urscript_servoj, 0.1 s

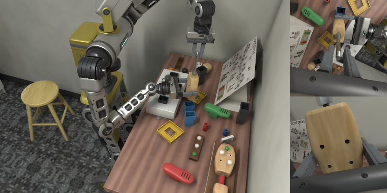R joints 4 12 -49 117 -52 -38 57, 447 20 206, 94 34 0, 34 -94 1, 83. L joints 136 8 -121 79 139 -83 156, 441 18 397, 0 0 -100, -98 -20 0, 20. Torso joints 466. Base. Camera 470 -921 1037, -20 69 -70, 96 27 -1
servoj([0.0643, 0.2156, -0.8581, 2.0447, -0.9036, -0.6684, 0.9922]) # right
rq_move(62) # right
servoj([2.3731, 0.1350, -2.1048, 1.3719, 2.4326, -1.4469, 2.7272]) # left
rq_move(209) # left
set_torso([0.466])
set_base([0.000, 0.000, 0.0000])

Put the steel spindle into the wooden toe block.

servoj([0.0633, 0.2152, -0.8576, 2.0455, -0.9067, -0.6670, 0.9935]) # right
rq_move(86) # right
rq_move(255) # left
set_base([0.000, 0.000, 0.0001])
